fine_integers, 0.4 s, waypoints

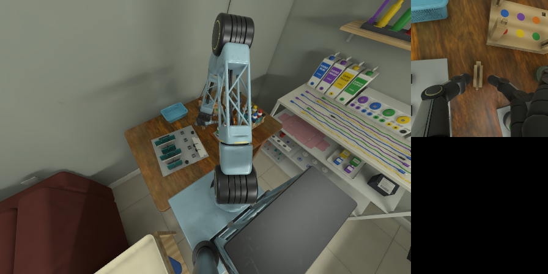R 631 -238 71, 44 -21 -87, -28 -96 9, 35, tips 0 -30 176, 30 125 157, 0 28 178, -30 119 162. Camera 0 164 949, 47 -32 -82, -56 -83 0
63075,-23831,7081,28692,-3715,7204,3477,0,-3000,17610,3034,12478,15691,0,2807,17802,-3034,11882,16209

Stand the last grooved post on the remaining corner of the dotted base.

61912,-23358,6779,26529,-3189,12312,3486,0,-2992,17618,3034,12406,15700,0,2816,17796,-3034,12438,15646
